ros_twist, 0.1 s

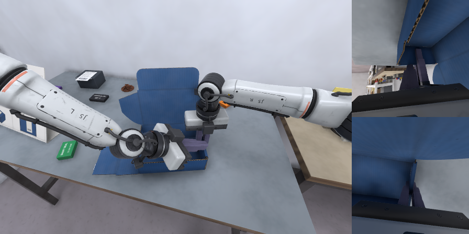R 493 -96 833, 1 -1 -100, 6 -100 1, 9. L 451 -90 896, 39 -75 -53, 89 46 0, 0. Base. Head 0 42. Camera 151 -1 1292, 74 0 -67, 0 -100 0

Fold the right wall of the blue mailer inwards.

right_twist: {linear: {x: 0.005, y: -0.007, z: 0.010}, angular: {x: 0.00, y: 0.00, z: 0.00}}
right_gripper: {position: 0.000}
left_twist: {linear: {x: 0.004, y: 0.108, z: 0.103}, angular: {x: 0.24, y: -0.32, z: -0.52}}
left_gripper: {position: 0.040}
cmd_vel: {linear: {x: 0.000, y: 0.000}, angular: {z: 0.00}}
head: {pan: 0.00, tilt: 0.00}
